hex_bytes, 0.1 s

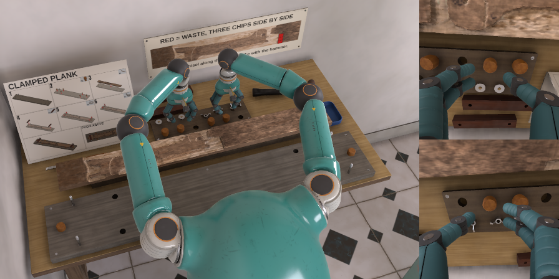R 69 1312 1254, 1 100 1, -96 1 -30, 39, tips 0 -29 145, 12 28 147, -12 28 147. L -100 1312 1199, -1 100 0, -95 -1 -30, 40, tips 0 29 146, 12 -28 146, -12 -28 147. Base. Camera 1376, 0 77 64, 100 0 0

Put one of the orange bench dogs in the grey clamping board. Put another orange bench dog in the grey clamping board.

7F67FF878800800800AFB800800800800800800800800800805807885800800800AFF800800800800800800800800800800800800
